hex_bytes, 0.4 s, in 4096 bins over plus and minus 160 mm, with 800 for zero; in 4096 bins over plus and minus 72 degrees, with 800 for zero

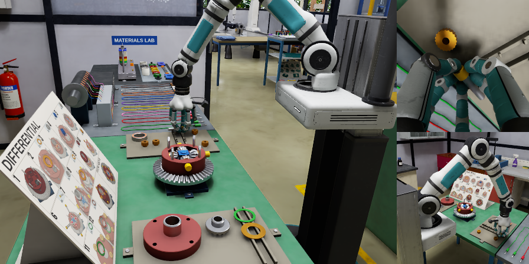R -56 485 1251, 0 100 0, -97 0 -25, 21, tips 0 -18 146, 15 -3 146, 12 15 147, -12 14 146, -15 -4 146. Base. Camera 513, 1 37 93, 100 -2 0

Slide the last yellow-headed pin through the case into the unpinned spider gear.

8BF86E5F37FE7F96B8F8A8008008007F37F67F37FC81280780D8087FE7FD7F3802800800800
